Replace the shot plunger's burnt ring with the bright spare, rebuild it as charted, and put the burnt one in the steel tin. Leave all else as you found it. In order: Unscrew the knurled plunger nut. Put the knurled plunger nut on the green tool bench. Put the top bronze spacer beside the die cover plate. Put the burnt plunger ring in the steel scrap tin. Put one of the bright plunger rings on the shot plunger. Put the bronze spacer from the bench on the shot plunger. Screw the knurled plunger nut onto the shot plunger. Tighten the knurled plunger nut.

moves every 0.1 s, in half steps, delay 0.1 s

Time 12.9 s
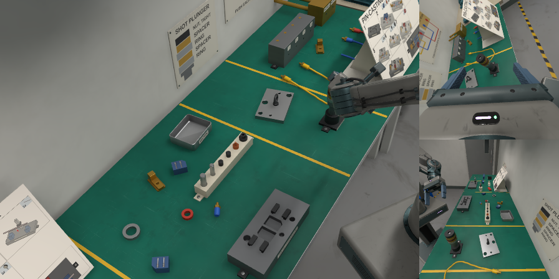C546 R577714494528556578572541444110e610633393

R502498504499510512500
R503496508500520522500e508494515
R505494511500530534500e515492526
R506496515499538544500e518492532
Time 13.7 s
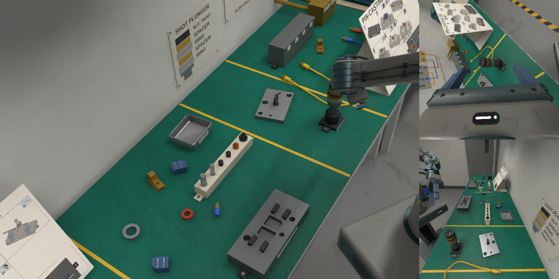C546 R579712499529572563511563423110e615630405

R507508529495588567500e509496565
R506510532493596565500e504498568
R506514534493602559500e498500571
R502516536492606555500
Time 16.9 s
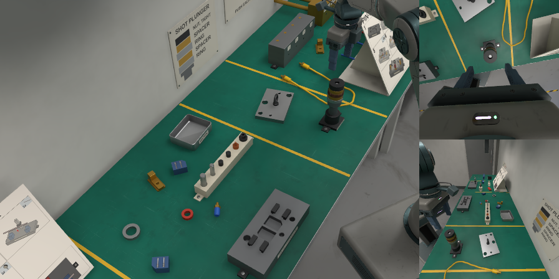C546 R577720533500600500579500561072e591640448

R500502502500520500500
R500500500
hold
hold
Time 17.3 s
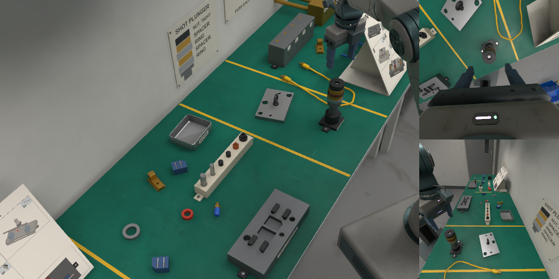C546 R577720533500600500584500554072e590640448

hold
R500508500500506500500
R500518500500514500500
R500530500500524500500
R500540500500532500500
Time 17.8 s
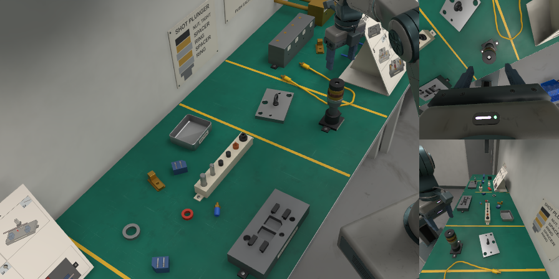C546 R577724533500600500589500546072e589641448

R500548500500536500500
R500550500500536500500
R500550500500534500500e467518508
R500548500500528500500e458524507
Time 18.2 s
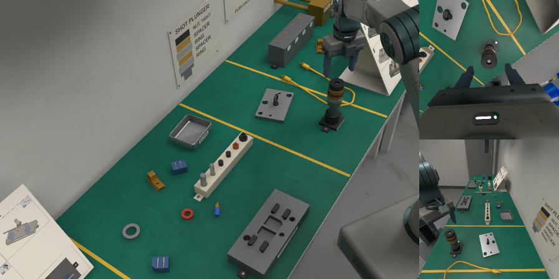C546 R577733533500600500597500525072e584644450

R500546500500520500500e458524507
R500540500500510500500e464522506
R502528500500504500500e472516503
R500516500e480512502
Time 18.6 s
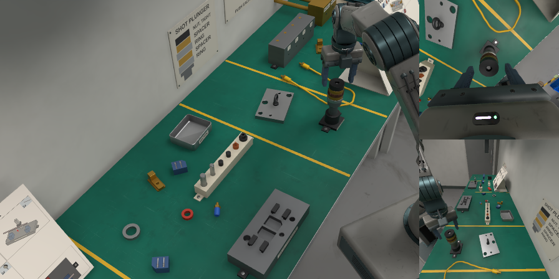C546 R577742533500600500599500512072e576648451

Re490506499
hold
R502500500
R502500500500500500460
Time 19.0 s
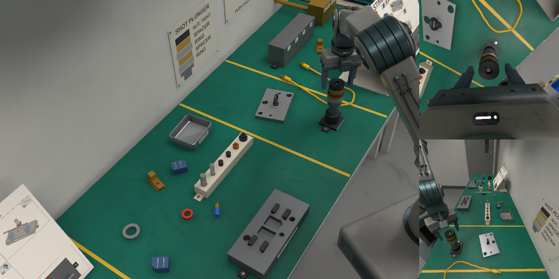C546 R577743533500600500599500512072e575649451

R500500500500500500460
R500500500500500500460
R502500502500500500490
R502500502500500500490
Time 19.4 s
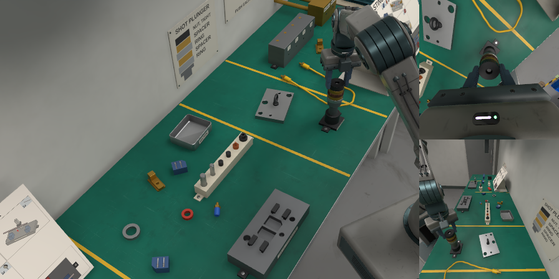C546 R577743533500600500599500512045e575649452

R502500502500500500490
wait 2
R502500502500478500500
R502498502500452500500
R502498502502420500500
R502498502502398500500
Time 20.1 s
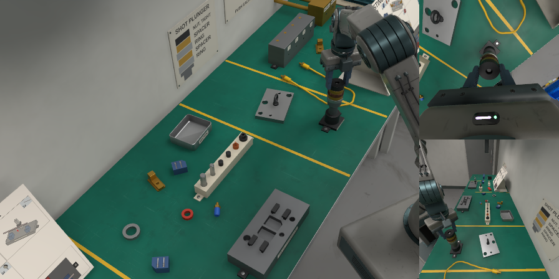C546 R577743533500600500591500542045e578648452

R502498502502386500500
R502498500502384500500
R502498500502384500500
R502498500502384500500
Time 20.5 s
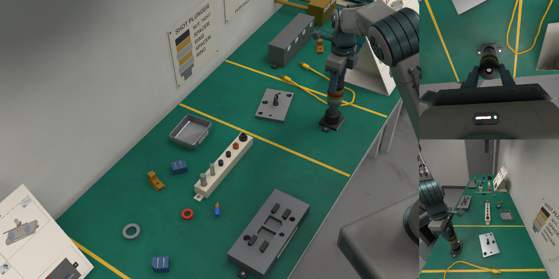C546 R577743533500600499540501592045e585645454

R502498500502384502500
R502498500502384502500
R502498500504384502500
R502498500504384502500
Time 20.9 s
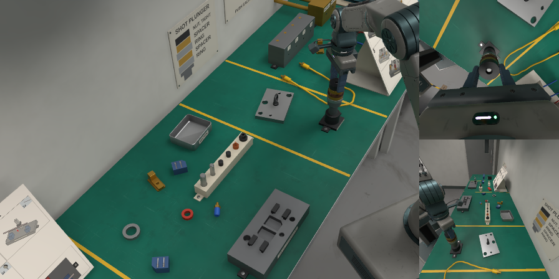C546 R577743533500600499459501591045e591643456

R502498500502384502500
R502498500502384502500
R502498500502384502500
R502498500502384502500
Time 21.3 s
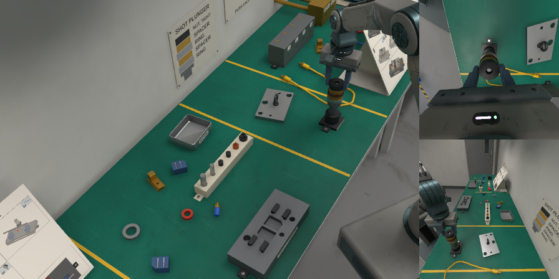C546 R577743533501600499402501520045e596643457

R502498500502386502500
R502498500502386502500
R502498500500384502500
R502498500500384502500
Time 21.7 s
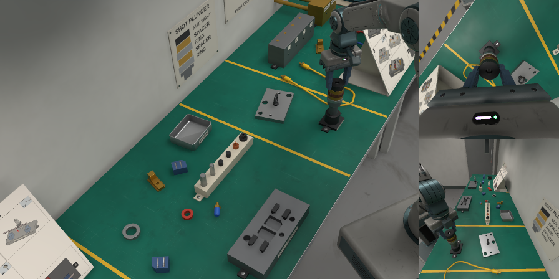C546 R577743533501600500413501450045e601642459

R502498500500384502500
R502498500500384502500
R504498500500384500500
R504498500500384500500
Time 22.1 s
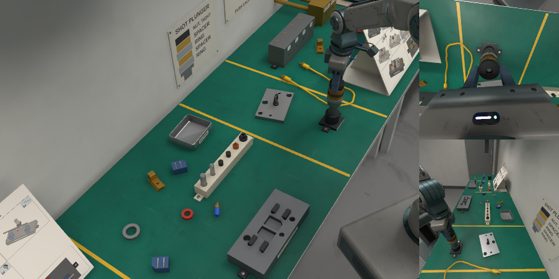C546 R577743533500600500479500402045e606642460

R504498500500386500500
R504498500500386500500
R504498500502384500500
R504498500502384500500
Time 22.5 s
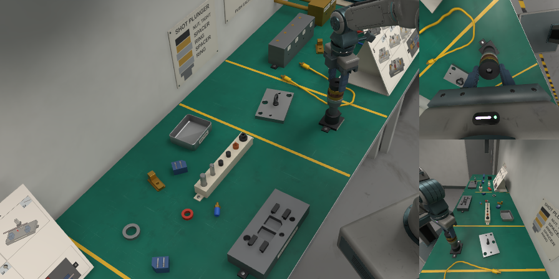C546 R577743533500600500566500425045e610642462

R504498500502384500500
R504498500502386500500
R504498500502386500500
R504498500502388500500
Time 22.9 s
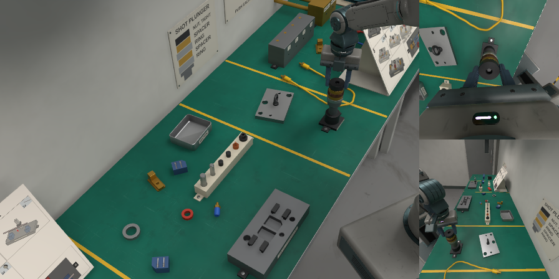C546 R577743533500600500600500498045e615643464

R504498500500410500500
R504498500500436500500e525506511
R504500498500450500500e553516526
R504500500500464500500e562520531
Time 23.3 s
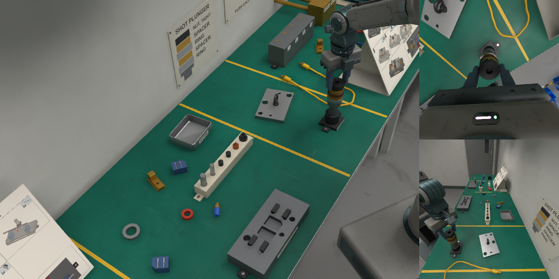C546 R577743533500600500587500550045e622645468

R504498500
R502498500500496500500
hold
R504498500
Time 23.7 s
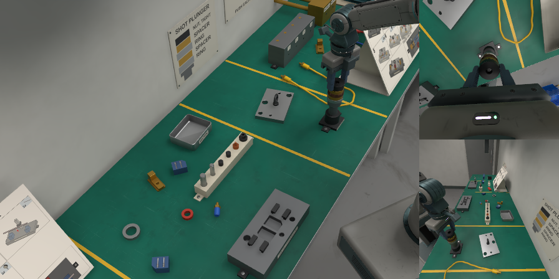C546 R577743533500600500582500557045e626646470

R504498500500512500512e510504503
R504498500500534500500e513506505
R504498500500564500500
R496500498500592500500
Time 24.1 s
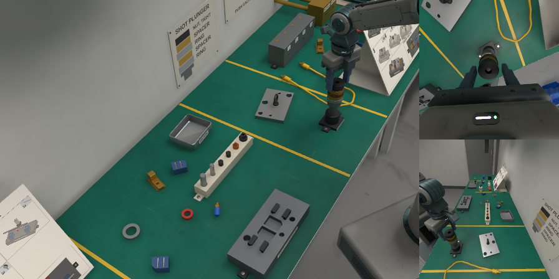C546 R577742533500600500590500543057e627647470

R496502498500608500500
R500500500500614500500
R502500500500616500500
R498498500500616500500
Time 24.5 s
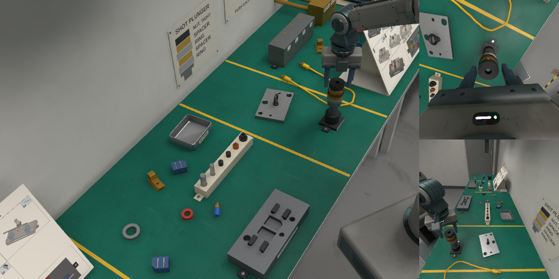C546 R577743533500600500590500457057e621644467

R498500500500616500500
R500500500500614500500
R500500500500614502500
R500500500500616502500
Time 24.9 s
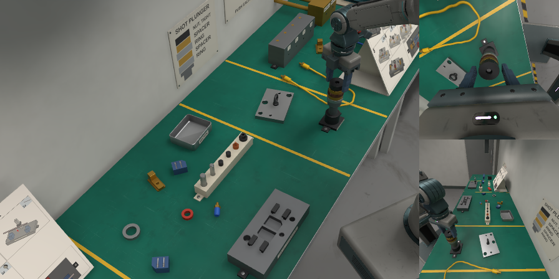C546 R577743533500600500529500404057e615643464

R500500500498616500500
R500498500498614500500
R500498500500614500500
R502500500500616500500
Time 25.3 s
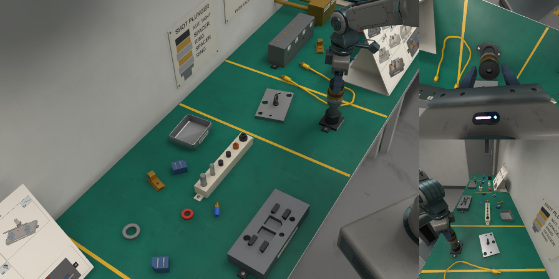C546 R577742533500600500449500414057e610642462

R502500500498616500500
R500500500498614500500
R500500500500614500500
R500500500500616500500
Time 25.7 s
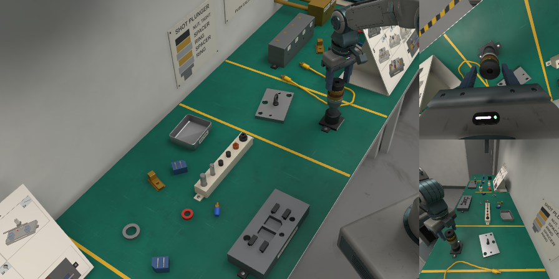C546 R577743533500600500402500480057e606642460

R500500500498616500500
R500500500498614500500
R500500500500614500500
R500500500500616500500
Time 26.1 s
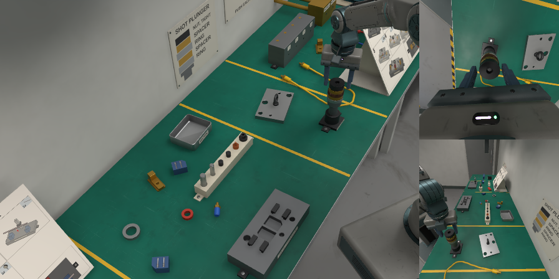C546 R577743533500600500420500560057e601642459

R500500500500616500500
R500500500500614500500
R500500500500614500500
R500500500498616500500
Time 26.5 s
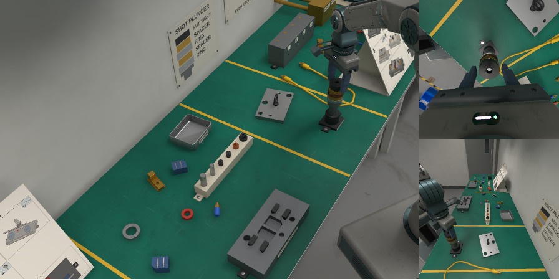C546 R577742533500600500490500600057e597642457

R500500500498616500500
R498500500500614500500
R500500500500614500500
R500500500500614500500
